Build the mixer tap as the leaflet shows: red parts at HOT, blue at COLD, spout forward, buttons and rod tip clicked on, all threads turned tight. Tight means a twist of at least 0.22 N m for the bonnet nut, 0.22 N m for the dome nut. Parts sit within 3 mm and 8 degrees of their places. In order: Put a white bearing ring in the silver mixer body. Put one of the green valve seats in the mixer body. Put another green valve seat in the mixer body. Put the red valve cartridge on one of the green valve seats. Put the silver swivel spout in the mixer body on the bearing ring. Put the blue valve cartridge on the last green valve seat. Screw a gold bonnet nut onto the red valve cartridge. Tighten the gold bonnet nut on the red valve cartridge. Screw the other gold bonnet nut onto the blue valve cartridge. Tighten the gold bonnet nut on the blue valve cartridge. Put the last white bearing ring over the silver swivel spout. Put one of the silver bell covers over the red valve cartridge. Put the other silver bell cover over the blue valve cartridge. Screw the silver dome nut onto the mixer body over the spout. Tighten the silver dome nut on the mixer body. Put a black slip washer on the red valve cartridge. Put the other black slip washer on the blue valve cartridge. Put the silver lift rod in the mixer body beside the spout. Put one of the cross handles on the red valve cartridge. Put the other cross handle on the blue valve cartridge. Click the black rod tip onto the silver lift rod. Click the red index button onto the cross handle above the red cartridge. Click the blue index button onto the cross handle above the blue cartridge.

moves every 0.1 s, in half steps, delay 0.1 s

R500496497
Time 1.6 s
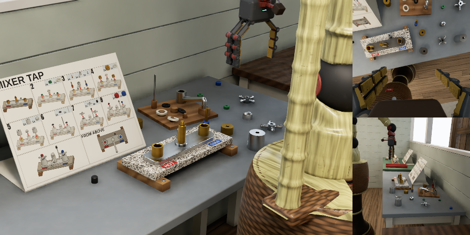C522 R555616647500600500579500561132e577486564

B502497500
B505491500
B511481500
B517471500
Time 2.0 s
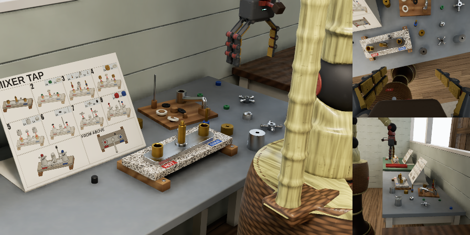C522 R555616649500600501579500561132e577486566

B522463500
B526455500
B530449499
B533444499
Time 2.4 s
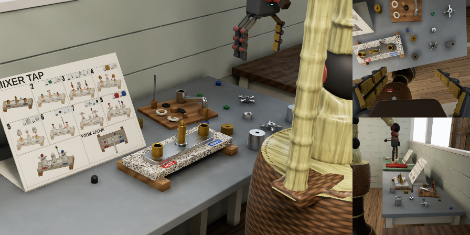C522 R563616667500600500579500561132e584487582

R503498497 B535440500
B536438500
B536439500
B535441499
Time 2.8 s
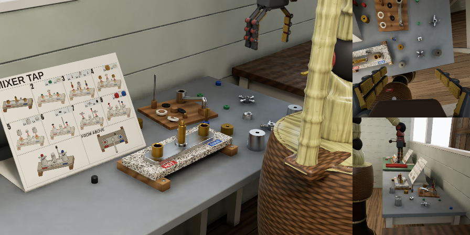C522 R574616694500600500579500561132e594487608

B532445500
B529450500
B525456500
B521464499
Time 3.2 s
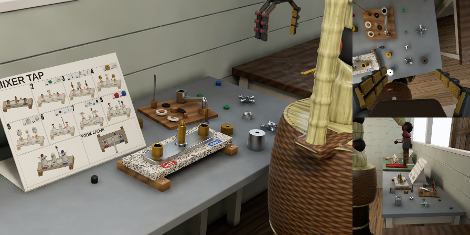C522 R583616717500600500579500561132e604486632

B516473500
B510483500
hold
hold
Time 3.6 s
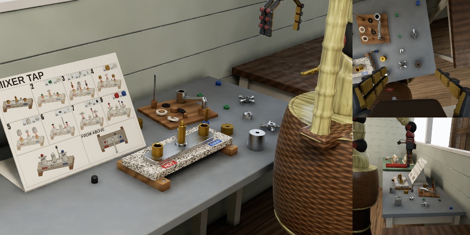C522 R588616728500600500579500561132e609486644

hold
R489480499500498500460 B500500500
R473468502500496500460
R441462498500494500460
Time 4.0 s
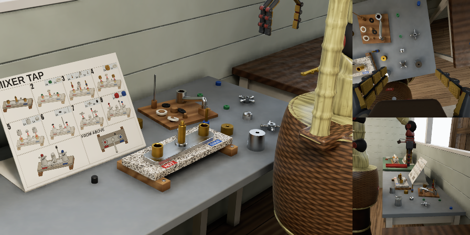C522 R586614727500600500578500562132e609486645

R412470489500492500500
R391480485500490500500
R385488485498488501460
R386494487500488503460
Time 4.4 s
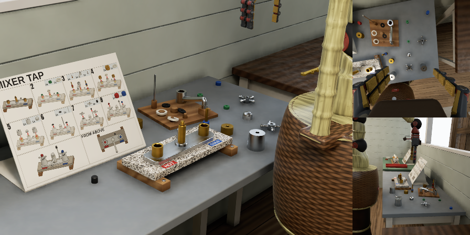C522 R567609726501600500575499567119e604486644

R387496488500486503460
R386498487500484503460
R386498487500484503460
R386498487500484503460
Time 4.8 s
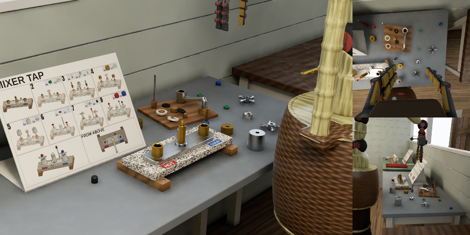C522 R543609724501600500567499574083e595488647

R387498488500484503500
R387498488500484503500
R387502488500482503500
R390514488500482503500
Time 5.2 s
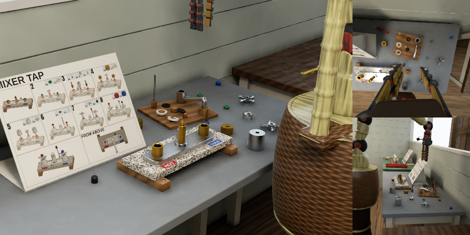C522 R519609721501600500559500581047e584492651

R396528489501482502500
R410552490501484502500
R427574491500484503500
R454596495500484503500
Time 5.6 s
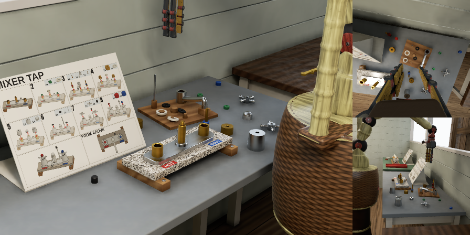C522 R498617719501600500548499588047e570500656

R475606498500484503500
R493612498500484503500
R502612499500486503500
R506614500501488502500
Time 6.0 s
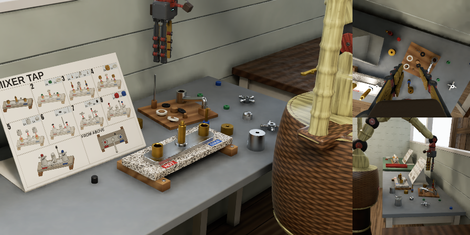C522 R492639719501600500538500593047e560511661

R506614500501488502500
R506608500501490502500
R507598499501492502500
R507578499
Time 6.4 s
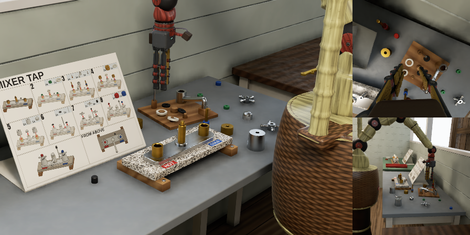C522 R492662719501600500531500595047e553522667

R507560499
R506536500501498502500
R504522499
R503508500
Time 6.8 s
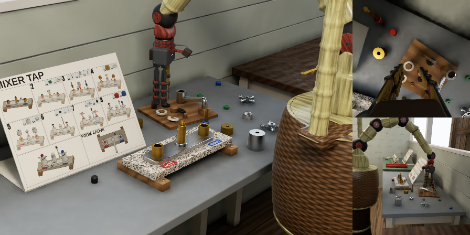C522 R493674719501600500529500596047e549530670

hold
hold
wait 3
R504494499
R507492499
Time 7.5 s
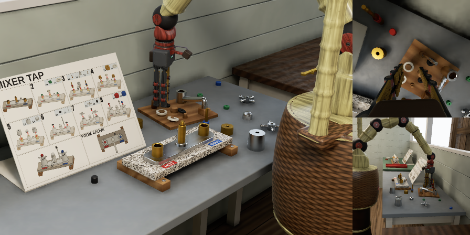C522 R493675719501600500529499596047e549531671

hold
hold
hold
R498514491498500501500
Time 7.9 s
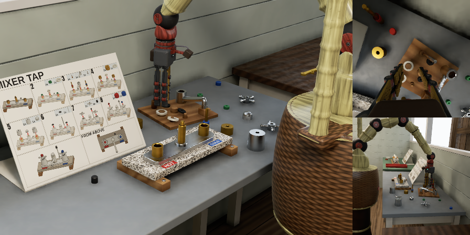C522 R493674719501600500529499596047e549530671

R494532484
R497544487
R499540496
R502530499
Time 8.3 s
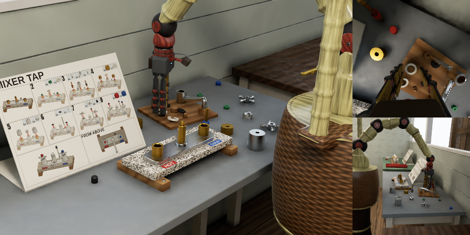C522 R492681717501600500529500596047e547534671

R504518499
R504506499
hold
hold
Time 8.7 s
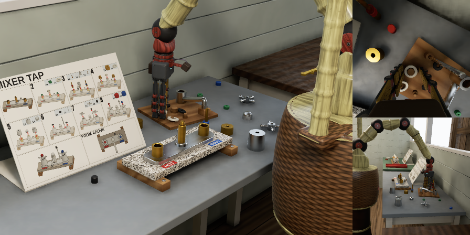C522 R492685717500600500529500596047e546537672

R503492497500500500490
R503482497500500500490
R503480500500500500460
R503488500500500500460
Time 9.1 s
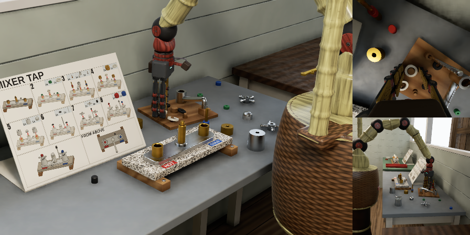C522 R492683717500600500529500596046e546536672

R504496499498500501460
R502496499498500501462
hold
hold
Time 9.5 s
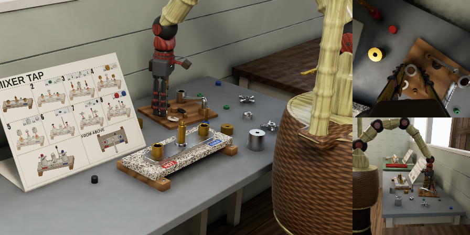C522 R492682717499600499529501596037e547535672

hold
hold
R503474500
R503448500500502500500
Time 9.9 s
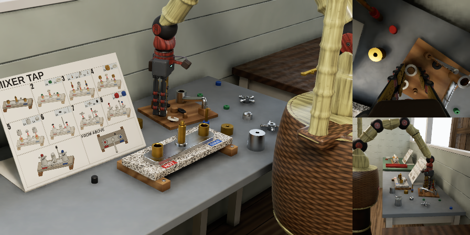C522 R492682717500600499529501596036e547535672

R503414500500506500500
R505396496500508500500
R505384488500510500500
R508388472499514498500
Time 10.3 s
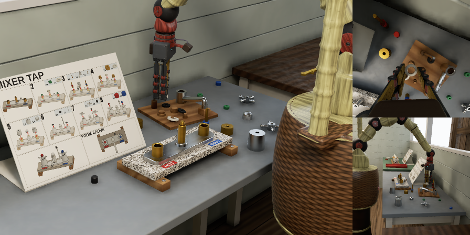C522 R492665717499600500533500595035e551526668

R513402447499516498500
R519418426499516498500
R525442406499516498500
R527464393499518498500
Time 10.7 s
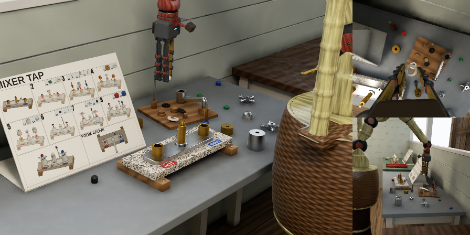C522 R495646705499600500543500590035e559511658

R532484386499518498500
R530492388499518498500
R530496388497518500500
R529498386497516500500
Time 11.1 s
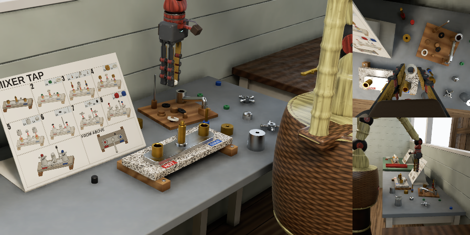C522 R500643682500600501554499584035e565502644

R531498385497516500500
R531500385499514498500
R529504392497512500500
R528508400497510500500
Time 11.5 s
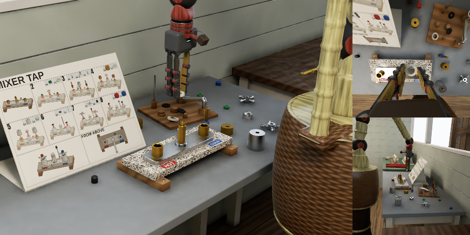C522 R505644658500600501563499578035e570497633

R524516420497508500500
R518522440
R510524468498502501500
R505520488
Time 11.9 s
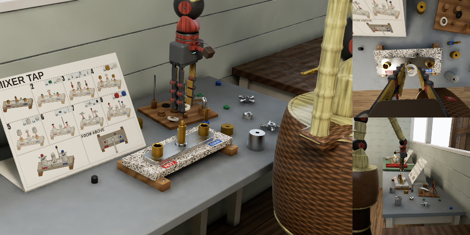C522 R509648643500600500566500575035e571496626

R502510499
R503500500
hold
hold
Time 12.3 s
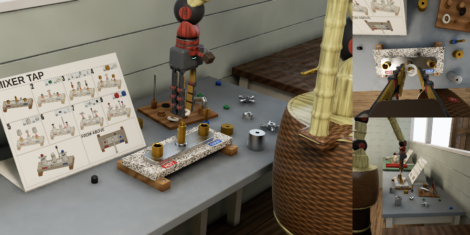C522 R509650642499600500567500575035e570497626

hold
hold
hold
R501506489
R497514479
